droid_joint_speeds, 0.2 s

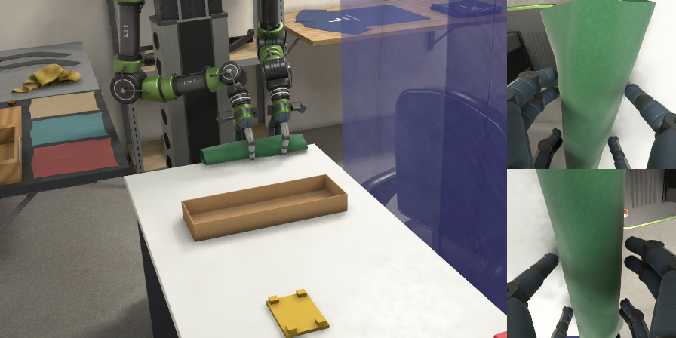R joints -56 -15 117 -35 -81 -115, 311 14 807, 1 7 -100, -99 16 0, 74, tips 0 -46 146, 12 45 147, -12 45 147. L joints -23 -29 127 -7 -58 -163, 329 116 808, -1 -7 -100, 99 -16 0, 74, tips 0 46 146, 12 -45 147, -12 -45 147. Torso joints 626. Base. Camera 2054 -730 1604, -83 36 -42, 42 91 -5

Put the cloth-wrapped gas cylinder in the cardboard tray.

[0.00, 0.00, -0.01, 0.00, 0.01, 0.00, 0.41, 0.000, 0.000, 0.000, 0.000, 0.000, 0.000, 0.000, 0.000, 0.000, 0.00, 0.00, -0.01, 0.00, 0.01, 0.00, 0.41, 0.000, 0.000, 0.000, 0.000, 0.000, 0.000, 0.000, 0.000, 0.000, 0.000, 0.000, 0.000, 0.00]
